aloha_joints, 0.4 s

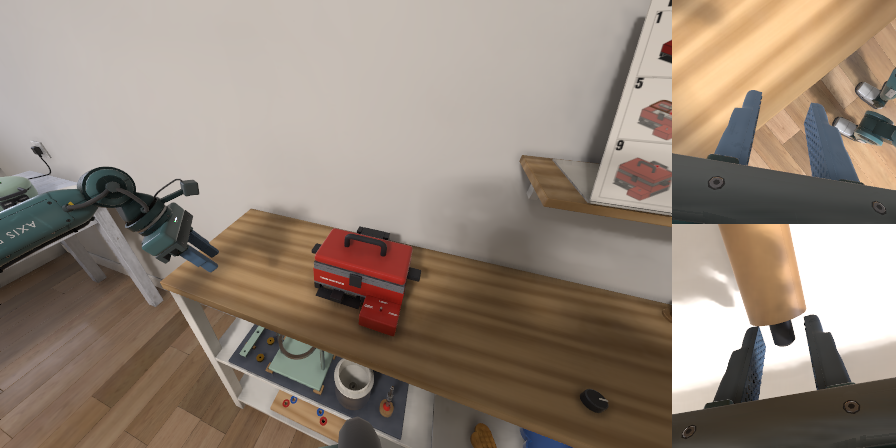R joints 51 72 -88 34 -126 -37 -128, 518 -764 113, 97 -22 -14, 23 97 1, 32. L joints 63 68 -58 99 -80 75 -41, 485 296 157, 19 -45 -87, -92 -39 0, 36. Torso joints 438. Base. Head 4 36. Camera 117 6 522, 81 6 -58, 7 -100 0
[1.091, 1.189, -1.014, 1.729, -1.397, 1.305, -0.711, 0.32, 0.888, 1.251, -1.543, 0.588, -2.205, -0.638, -2.241, 0.29, 0.438, 0.000, 0.000, 0.000, 0.073, 0.621]

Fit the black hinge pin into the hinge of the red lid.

[1.091, 1.188, -1.014, 1.728, -1.397, 1.305, -0.712, 0.32, 0.894, 1.229, -1.550, 0.550, -2.217, -0.644, -2.222, 0.29, 0.438, 0.000, 0.000, 0.000, 0.073, 0.624]
